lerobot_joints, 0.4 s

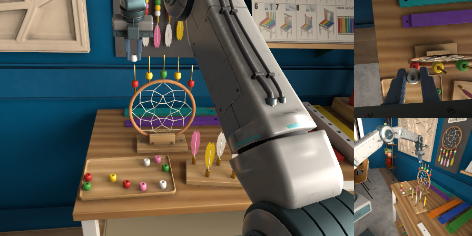R joints 12 48 4 50 -8 68 18, 760 -149 331, 23 -11 -97, -45 -89 0, 20. Torso joints 525. Base. Camera -22 242 590, 71 -52 -48, -56 -82 5
{"j1.pos": 12.4, "j2.pos": 48.1, "j3.pos": 4.0, "j4.pos": 49.6, "j5.pos": -7.6, "j6.pos": 68.0, "j7.pos": 18.4, "grip.pos": 18, "t1.pos": 525.2, "forward.pos": 0.0, "left.pos": 0.0, "turn_left.pos": 0.0}

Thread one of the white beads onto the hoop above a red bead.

{"j1.pos": 12.6, "j2.pos": 48.3, "j3.pos": 3.9, "j4.pos": 50.9, "j5.pos": -7.6, "j6.pos": 66.5, "j7.pos": 18.3, "grip.pos": 9, "t1.pos": 525.2, "forward.pos": 0.0, "left.pos": 0.1, "turn_left.pos": 0.0}
